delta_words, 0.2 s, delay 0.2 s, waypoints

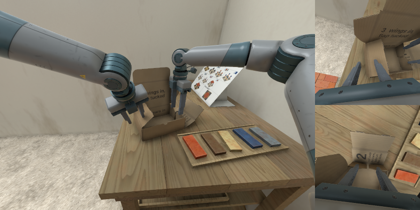R 106 309 527, 0 100 0, 38 0 -93, 68. L -95 284 408, 3 86 51, 88 -26 39, 51. Base. Head -8 28. Camera 389, 0 48 88, 100 0 0

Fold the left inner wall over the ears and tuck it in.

R right 2 down 12 near 2 tipaway 0 open 1 L right 25 down 45 away 10 tipleft 8 close 3 B500500500 E500499
